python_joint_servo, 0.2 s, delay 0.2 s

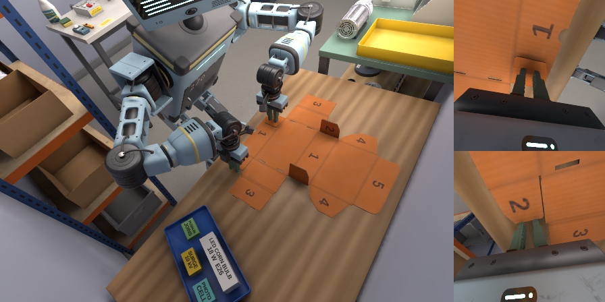R joints 124 53 -102 126 81 -87 -15, 416 -244 13, 0 -12 -99, 100 -1 0, 16. L joints 121 19 -96 112 85 -84 2, 417 25 21, 0 -1 -100, -100 1 0, 15. Torso joints 307. Base. Camera 828 -565 776, -50 38 -78, 77 60 -20
right.servo_j([2.161, 0.927, -1.788, 2.203, 1.414, -1.510, -0.270])
right.gripper.move(0.016)
left.servo_j([2.109, 0.335, -1.683, 1.951, 1.483, -1.462, 0.040])
left.gripper.move(0.015)
torso.move(0.307)
base.move(0.000, 0.000, 0.000)

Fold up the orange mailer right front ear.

right.servo_j([2.173, 0.919, -1.769, 2.209, 1.439, -1.512, -0.262])
left.servo_j([2.098, 0.333, -1.693, 1.944, 1.472, -1.451, 0.037])
